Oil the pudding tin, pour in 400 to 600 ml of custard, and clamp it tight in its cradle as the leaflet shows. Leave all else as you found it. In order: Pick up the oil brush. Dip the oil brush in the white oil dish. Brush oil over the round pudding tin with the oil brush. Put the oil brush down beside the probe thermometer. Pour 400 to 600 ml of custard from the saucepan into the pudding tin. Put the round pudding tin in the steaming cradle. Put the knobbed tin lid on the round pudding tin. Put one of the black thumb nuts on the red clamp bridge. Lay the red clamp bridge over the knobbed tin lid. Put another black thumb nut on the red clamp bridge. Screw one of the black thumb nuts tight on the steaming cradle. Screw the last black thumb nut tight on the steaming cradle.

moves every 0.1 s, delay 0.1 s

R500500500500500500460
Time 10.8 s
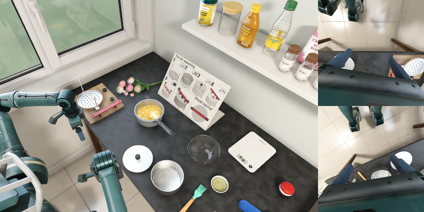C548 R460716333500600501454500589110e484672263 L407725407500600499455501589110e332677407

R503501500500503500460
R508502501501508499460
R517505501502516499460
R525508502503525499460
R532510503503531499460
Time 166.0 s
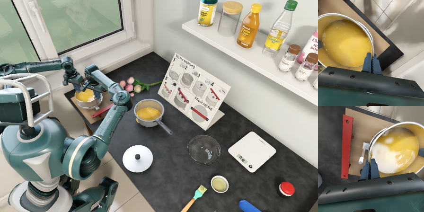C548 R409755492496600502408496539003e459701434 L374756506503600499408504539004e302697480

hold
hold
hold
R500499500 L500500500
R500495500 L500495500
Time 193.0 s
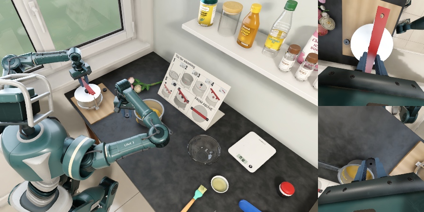C548 R460741443500600500401500512025e502698383 L391737500500600500423500437023e318680477

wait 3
L499501500
L499502499
L499504499
L500505500
L500506500
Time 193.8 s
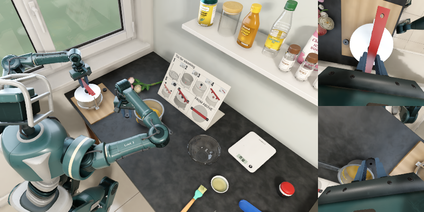C548 R460741443500600500401500512025e502698383 L390738500500600500423500437023e318681477

L500505500
L500505500
L500506500499500500500
L500499500500500500500
L500495500500500500500
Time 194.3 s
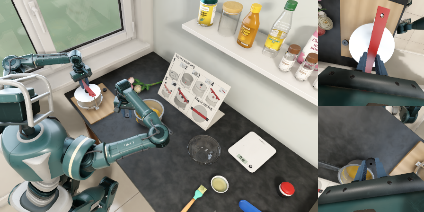C548 R460741443500600500401500512025e502698382 L390741500500600500423500437023e318682478

hold
hold
hold
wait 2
L499502500
L499504500
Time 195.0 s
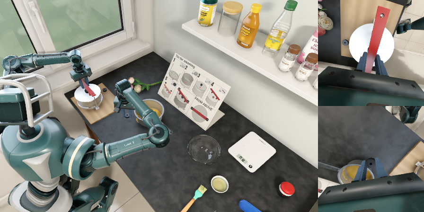C548 R460741443500600500401500512025e502698383 L390740500500600500423500437023e318682478

L499506500
L499506500
L499506500
L499506500
L499506500
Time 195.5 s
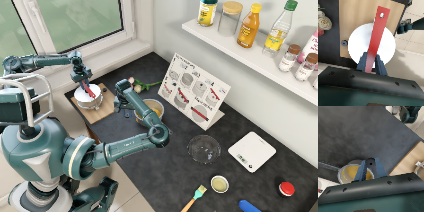C548 R460741443500600500401500512025e502698382 L390743500500600500423500437023e318683478

L499506500
L500499500
L499499500
hold
hold
